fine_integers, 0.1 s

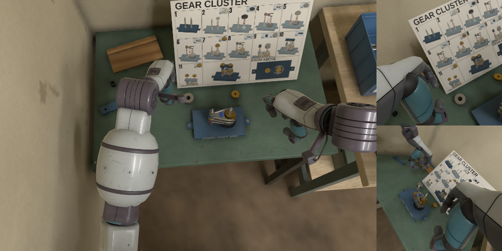R 575 -148 1060, -1 0 -100, 96 29 -1, 20, tips 25 30 134, 26 86 135, 9 54 93. L 797 98 959, -4 -20 -98, -96 27 -2, 16, tips 24 -33 134, 26 -84 135, 9 -54 93. Camera 369 153 1849, 32 -8 -95, -26 -97 -1
57524,-14842,105965,-18766,-25163,101,2019,2465,2982,13358,2552,8636,13527,850,5447,9295,79654,9829,95853,18038,-23778,2074,1586,2396,-3266,13350,2586,-8361,13499,859,-5422,9272

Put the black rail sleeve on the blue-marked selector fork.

57528,-14850,105941,-18764,-25166,102,2060,2469,2976,13359,2556,8621,13521,851,5450,9308,82226,14552,94133,20939,-22121,1676,1609,2392,-3275,13350,2585,-8356,13503,860,-5423,9285
